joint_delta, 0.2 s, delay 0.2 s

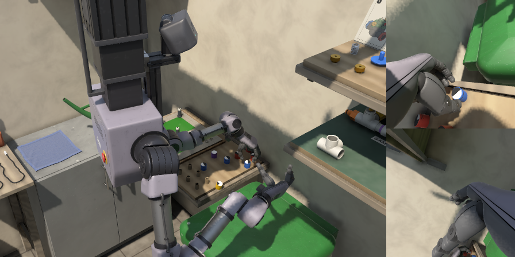R joints -12 26 134 56 -27 82, 479 -197 371, 36 91 21, 93 -32 -19, 96, tips 15 -12 123, 26 105 124, 5 106 125, -16 106 122, -40 102 103. L joints 29 0 70 22 -70 -37, 624 212 70, 0 0 -100, -82 58 0, 39, tips 15 -20 124, 23 -74 125, 5 -74 125, -11 -40 66, -27 -38 59. Torso joints 589. Base. Camera -276 -1206 1385, 33 76 -57, 92 -40 0

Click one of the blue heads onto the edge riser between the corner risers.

L503500433510561473486t501493499i500504499m500504499r500500500l500500500
